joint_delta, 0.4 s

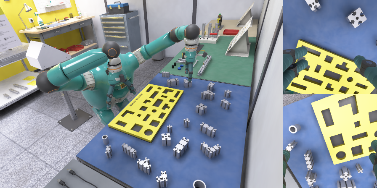R joints 158 81 -88 104 -57 105 149, 457 -220 210, 0 0 -100, 0 100 0, 126, tips 0 -75 146, 12 74 147, -12 74 147. L joints 152 60 -91 72 -64 104 -8, 582 168 200, -1 1 -100, 59 -81 -1, 76, tips 0 49 146, 12 -44 147, -12 -44 147. Torso joints 259. Base. Camera 1031 -585 655, -64 55 -55, 70 71 -11

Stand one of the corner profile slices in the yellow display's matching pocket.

L431518456392451449621495t500496499i500502500m500502500
